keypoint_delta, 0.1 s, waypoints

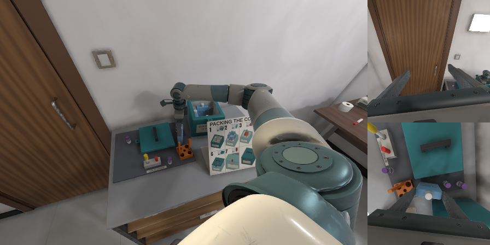R -22 634 603, 0 100 0, 4 0 100, 87. L -607 15 -90, -29 27 92, 92 -20 35, 128. Base. Head -40 44. Camera 1570, 0 70 72, 100 0 0

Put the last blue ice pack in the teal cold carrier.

R500489500501500509500501489 L500500500501500500501500500 B500500500 E501500
